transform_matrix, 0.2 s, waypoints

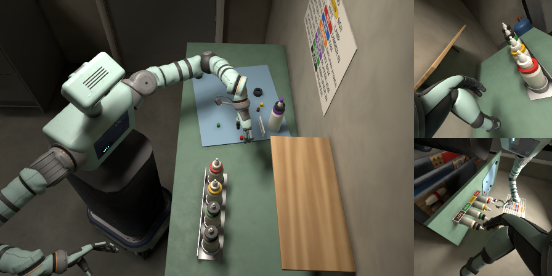R 406 -377 247, 84 9 -53, -11 99 0, 81, tips 13 -10 103, 18 89 104, 3 90 105. L 526 281 230, 1 -1 -100, -84 54 -1, 58, tips 12 -4 105, 21 -75 105, 5 -74 105. Base. Camera 791 -420 1306, -29 47 -83, 85 53 0
right matrix: -0.526 -0.105 0.844 0.406 -0.056 0.994 0.090 -0.377 -0.849 0.000 -0.529 0.247; gripper: 0.081; thumb: 0.013 -0.010 0.103; index: 0.018 0.089 0.104; middle: 0.003 0.090 0.105
left matrix: -0.540 -0.841 0.009 0.526 -0.842 0.540 -0.007 0.281 0.001 -0.012 -1.000 0.230; gripper: 0.058; thumb: 0.012 -0.004 0.105; index: 0.021 -0.075 0.105; middle: 0.005 -0.074 0.105
base: 0.000 0.000 0.000

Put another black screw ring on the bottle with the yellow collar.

right matrix: -0.526 -0.105 0.844 0.406 -0.056 0.995 0.088 -0.377 -0.848 -0.001 -0.529 0.247
left matrix: -0.533 -0.846 0.004 0.514 -0.846 0.533 0.000 0.328 -0.002 -0.003 -1.000 0.210; index: 0.020 -0.074 0.105; middle: 0.005 -0.073 0.106
